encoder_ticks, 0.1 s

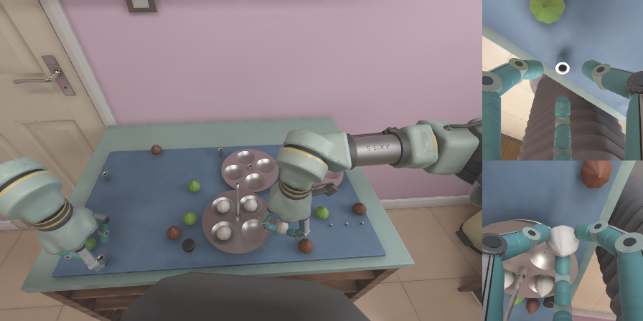R joints 86 27 -96 123 -131 102 76, 386 -72 93, 3 3 -100, -98 20 -2, 30, tips 0 -24 146, 21 10 146, -19 11 146. L joints 75 80 -91 138 -134 98 15, 300 351 77, 0 0 -100, 97 -26 0, 46, tips 0 31 146, 27 -15 146, -27 -15 147. Torso joints 362. Base. Camera 106 7 597, 69 5 -72, 7 -100 0
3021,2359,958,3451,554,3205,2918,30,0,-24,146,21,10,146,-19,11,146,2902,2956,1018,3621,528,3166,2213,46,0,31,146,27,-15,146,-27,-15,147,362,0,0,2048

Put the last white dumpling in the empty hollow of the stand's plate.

3013,2259,960,3393,548,3203,2921,15,0,-21,146,18,8,145,-16,9,144,2903,2955,1018,3622,528,3166,2214,46,0,31,146,27,-15,146,-27,-16,147,362,0,0,2048
